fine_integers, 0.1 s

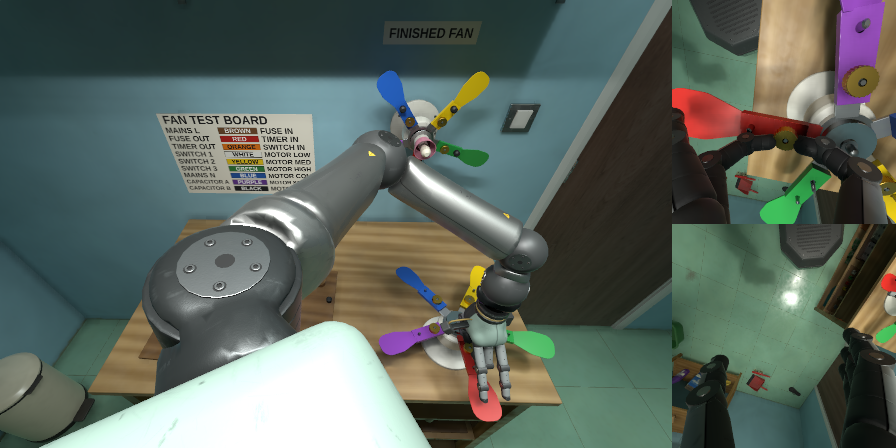R 522 -271 453, 0 0 -100, 0 100 0, 126, tips 0 -75 145, 23 74 147, 0 74 147, -23 74 147. L 504 213 114, -1 -7 -100, 36 93 -7, 17, tips 0 19 128, 23 -103 128, 0 -16 130, -23 -104 128. Base. Head 64 42. Camera 94 75 788, 32 66 -67, 90 -44 0
52197,-27086,45262,-6,-31394,4,12610,0,-7530,14509,2303,7363,14674,0,7363,14674,-2303,7363,14674,50436,21334,11390,-5706,-30874,1052,1706,0,1900,12838,2303,-10333,12823,0,-1577,12983,-2303,-10374,12780,0,0,0,11138,7387

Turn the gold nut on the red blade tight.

52170,-27065,45276,-6,-31405,4,12610,0,-7528,14510,2303,7360,14675,0,7360,14675,-2303,7360,14675,50215,21392,11405,-13069,-28386,891,221,0,569,12072,2303,-10341,12815,0,524,11715,-2303,-10380,12772,-9,7,5,11134,7388
